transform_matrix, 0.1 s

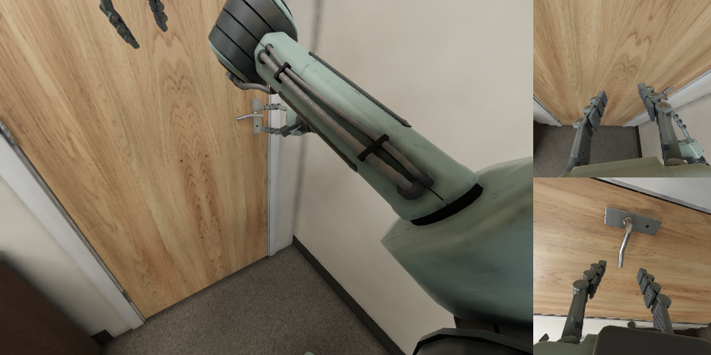R 719 -383 1028, 95 31 -9, -9 -2 -100, 60. L 682 -73 1250, 83 -21 -52, 7 -88 48, 60. Camera 145 -46 1165, 74 -44 -50, -51 -86 0
right matrix: 0.307 -0.087 0.948 0.719 -0.952 -0.021 0.307 -0.383 -0.007 -0.996 -0.090 1.028; gripper: 0.060
left matrix: 0.557 0.073 0.827 0.682 0.433 -0.875 -0.215 -0.073 0.709 0.478 -0.519 1.250; gripper: 0.060

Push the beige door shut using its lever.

right matrix: 0.311 -0.089 0.946 0.715 -0.950 -0.021 0.311 -0.385 -0.007 -0.996 -0.091 1.027
left matrix: 0.559 0.073 0.826 0.681 0.433 -0.875 -0.215 -0.072 0.707 0.478 -0.521 1.250
